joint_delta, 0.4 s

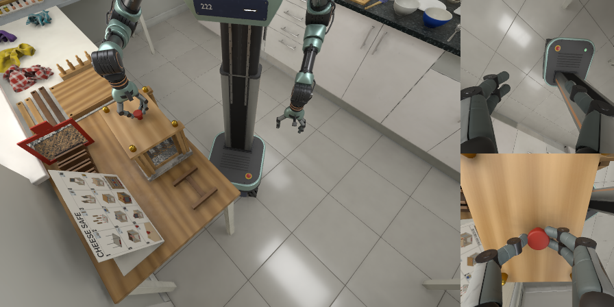R joints -15 42 126 42 -102 -119, 331 -347 1054, 0 0 -100, -79 61 0, 26, tips 0 -22 144, 12 19 146, -12 23 146. L joints -48 12 108 9 -60 94, 114 288 830, 0 0 -100, 1 -100 0, 90, tips 0 54 145, 12 -53 147, -12 -53 147. Torso joints 932. Base. Camera 840 152 1734, -50 -12 -86, -20 98 -2

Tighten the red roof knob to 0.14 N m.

R503495498496497488485t500512496i500493498m500489497 L500500500501499500501t500500501i500500500m500500500 B500500500
